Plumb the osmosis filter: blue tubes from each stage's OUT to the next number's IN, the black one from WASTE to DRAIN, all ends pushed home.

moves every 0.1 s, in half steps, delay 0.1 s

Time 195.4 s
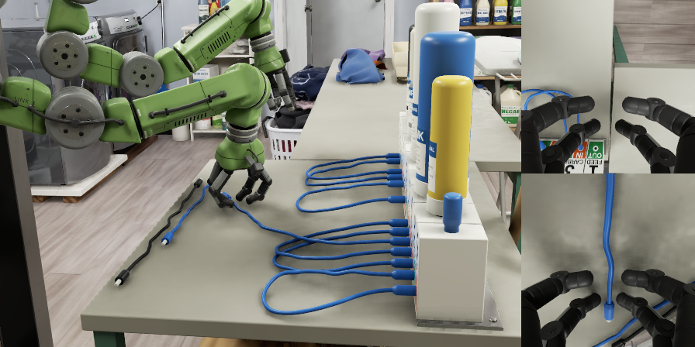C517 R483613568488596524410500456026t518479630i518521630m482517646r482483646e417558530 L512582650529596495517500598026t518521631i518479630m482484646r482516646e429555628

Rm500499501
Rr500500501
hold
Rm500499502r500500502
R493500507
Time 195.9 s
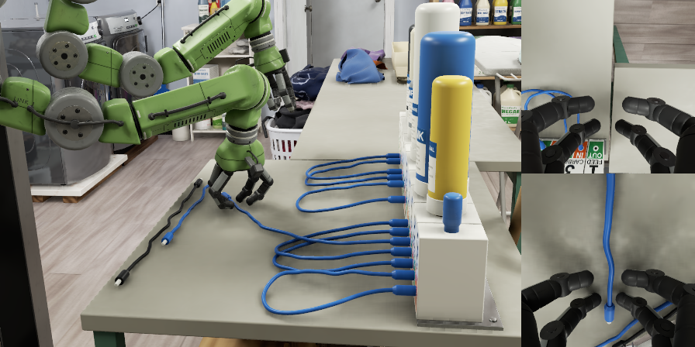C517 R484613568488596525410500456026t518479630i518521630m482516647r482484647e417558530 L512582650529596495517500598026t518521631i518479630m482484646r482516646e429555628

R489498513
R491504509m500500499r500499500
R496508502
R496508500m500502499r500499499
Rm500502499r500498499
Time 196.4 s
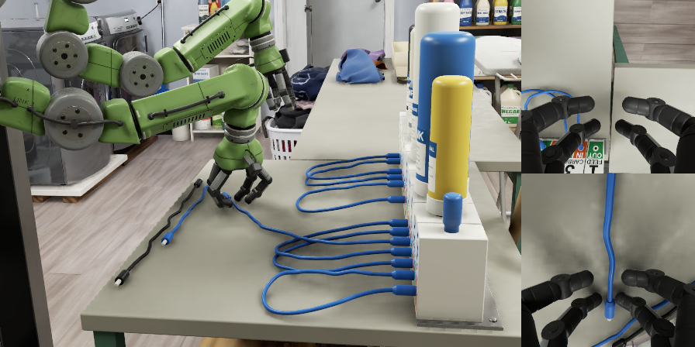C517 R483613570488596525410500456026t518479630i518521630m482516647r482485647e417559531 L512582650529596495517500598026t518521631i518479630m482484646r482516646e429555628

Rr500497499
R496506498m500503500
Rm500492500r500508500
Rm500479491r500521491
Rm500480491
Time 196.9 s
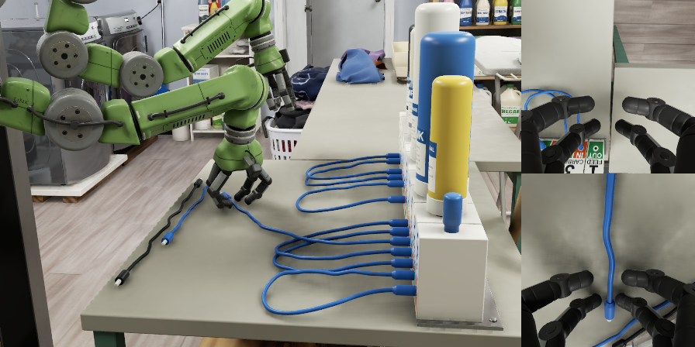C517 R483613570488596525410500456026t518479630i518521630m482513645r482487645e417559531 L512582650529596495517500598026t518521631i518479630m482484646r482516646e429555628

Rm500490495r500510495
Rm500492496r500507496
Rm500492497r500505497
Rm500494498r500504498
hold
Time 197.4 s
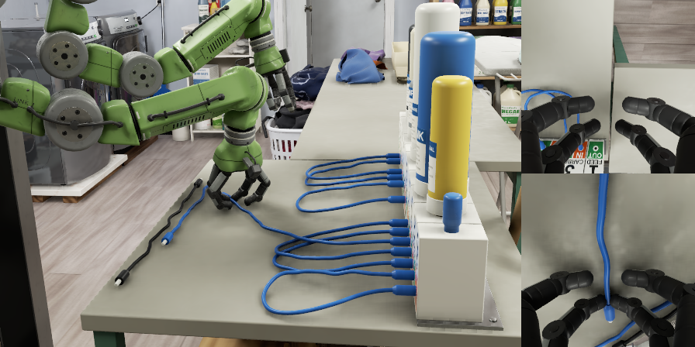C517 R482614570488596525410500456027t518479630i518521630m482509643r482490643e417559531 L512582650529596495517500598026t518521631i518479630m482484646r482516646e429555628

hold
hold
R498486498500502500500
R498466498500506500500
R500432496500512500500m500493497r500507497
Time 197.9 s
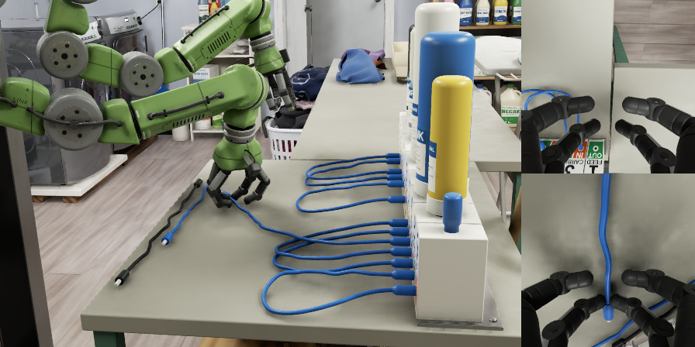C517 R482612570488596525410500457026t518479630i518521630m482509643r482490643e417559531 L512582650529596495517500598026t518521631i518479630m482484646r482516646e429555628

R503408490500520500500m500490496r500510496
R514408478500536500500m500488494r500512494
R527424465500550500500m500486494r500514494
R536456458500556500500m500485493r500515493
R541484454500560502500m500484492r500516492
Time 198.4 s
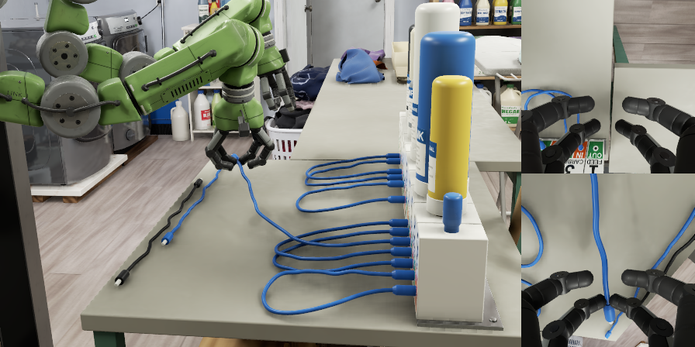C517 R487591565497596527401501488026t518479630i518521630m482508643r482490643e417553529 L512582650529596495517500598026t518521631i518479630m482484646r482516646e429555628

R543500453500560502500
R544504455500558500500m500483492r500517492
R544504457500558498500m500483491
R542504458498560498500r500518491
R544506457498560500500m500482491
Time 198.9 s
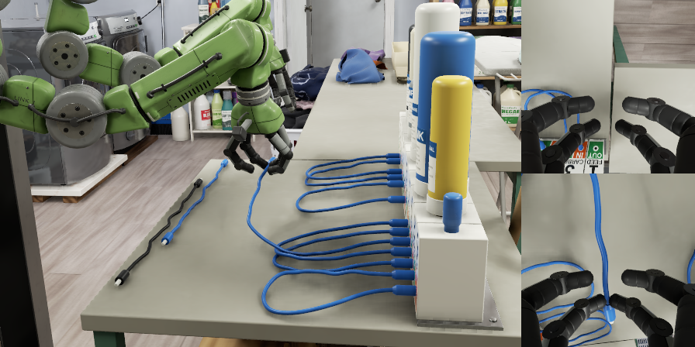C517 R500592553511596525409500542026t518479630i518521630m482508644r482490643e420556526 L512582650529596495517500598026t518521631i518479630m482484646r482516646e429555628

R546506459500560500500
R546504461500560498500
R546504461500560498500
R546504463500560498500
R546504463500560500500
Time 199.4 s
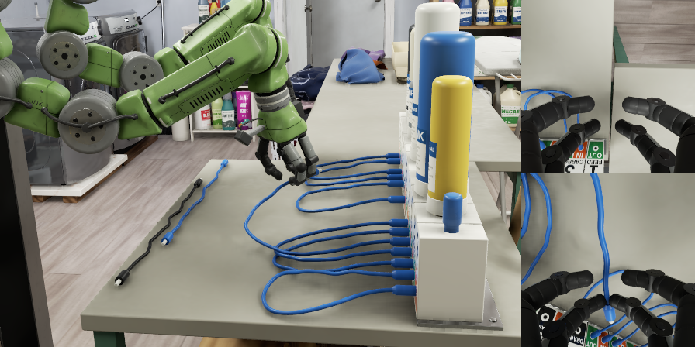C517 R513593542523596515446499584026t518479630i518521630m482508644r482490644e426559525 L512582650529596495517500598026t518521631i518479630m482484646r482516646e429555628

R548504463500560500500
R551506465498560498500
R553514466498558498500
R553526470500556498500
R546542479500548498500
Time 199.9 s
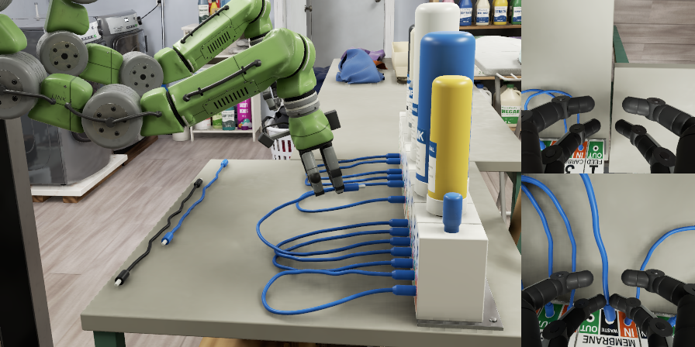C517 R528596532527596500499500600026t518479630i518521630m482508644r482490644e436557525 L512582650529596495517500598026t518521631i518479630m482484646r482516646e429555628

R539554490500536498500
R532544495500522498500
R526524495500512498500
R514508497
hold
